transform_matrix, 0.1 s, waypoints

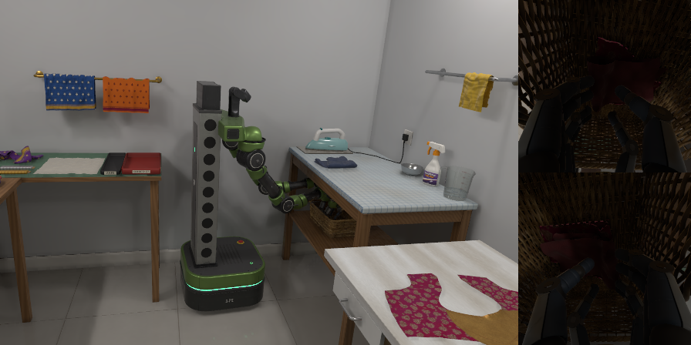R 714 -18 462, 2 18 -98, -100 -1 -2, 30, tips 0 -24 146, 12 23 147, -12 23 147. L 715 47 462, 2 -17 -98, 100 4 1, 30, tips 0 24 146, 12 -23 147, -12 -23 146. Base. Camera -484 -2144 1478, 29 91 -30, 96 -29 6
right matrix: 0.009 -1.000 0.018 0.714 -0.984 -0.006 0.175 -0.018 -0.175 -0.020 -0.984 0.462; gripper: 0.030; thumb: 0.000 -0.024 0.146; index: 0.012 0.023 0.147; middle: -0.012 0.023 0.147
left matrix: -0.034 0.999 0.019 0.715 0.984 0.037 -0.175 0.047 -0.175 0.012 -0.984 0.462; gripper: 0.030; thumb: 0.000 0.024 0.146; index: 0.012 -0.023 0.147; middle: -0.012 -0.023 0.146
base: 0.000 0.000 0.000

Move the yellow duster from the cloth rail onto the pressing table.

right matrix: 0.011 -1.000 0.028 0.714 -0.985 -0.006 0.172 -0.018 -0.172 -0.029 -0.985 0.465; gripper: 0.029; index: 0.012 0.023 0.146
left matrix: -0.032 0.999 0.028 0.715 0.985 0.036 -0.171 0.047 -0.172 0.022 -0.985 0.464; index: 0.012 -0.023 0.146
